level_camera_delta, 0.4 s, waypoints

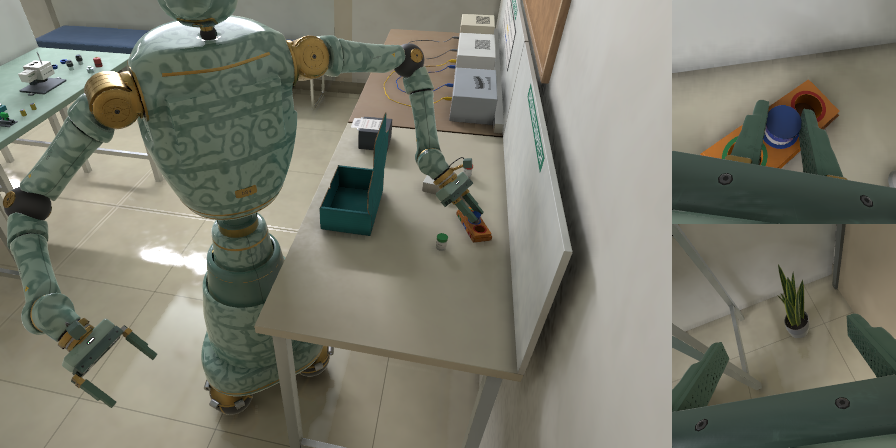R -436 864 572, 76 56 -34, -41 0 -91, 110. L 391 874 1106, 62 59 -52, -64 0 -77, 29. Base. Camera 919, -1 63 78, 100 2 0

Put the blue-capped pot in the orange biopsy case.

R500500500 L498500501500500500471 B500500500
